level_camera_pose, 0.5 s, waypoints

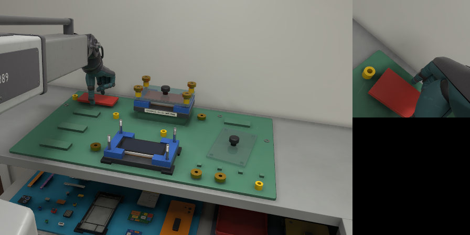R -234 505 1065, 0 100 0, 21 0 98, 42, tips 15 6 122, 15 89 122, 7 36 86, -9 32 79, -18 32 70. Base. Camera 536, 3 47 88, 100 -5 0
R442626516500600500521500598042t500500500i500500500m500500500r500500500l500500500 B500500500

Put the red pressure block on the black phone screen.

R442627516500600500521500598040t500502500i500497500m500499500
